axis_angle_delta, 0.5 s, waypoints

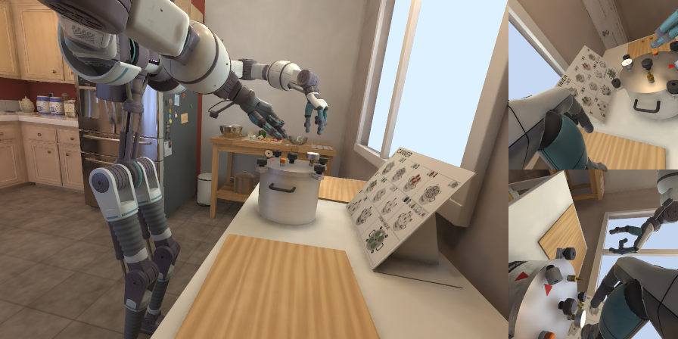R 573 -72 1141, 76 -23 -61, 32 95 3, 19, tips 21 31 153, 23 84 155, 9 56 80. L 690 253 1149, -1 0 -100, -62 78 0, 37, tips 21 -19 154, 21 -97 155, 9 -55 93. Base. Camera 646 -895 1213, -18 96 -24, 98 20 8

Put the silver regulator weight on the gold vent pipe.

right position: -3.8 -11.8 0.3; rotation: 0.34 0.94 -0.06 21.8; gripper: 2.6; thumb: 0.0 -0.5 0.0; index: 0.0 0.6 0.0; middle: 0.0 -0.1 1.2
left position: 0.0 0.1 0.1; rotation: 0.42 -0.91 -0.03 0.1; gripper: 3.6; thumb: 0.0 0.0 0.0; index: 0.0 0.0 0.0; middle: 0.0 0.0 0.0
base: 0.0 0.0 0.0
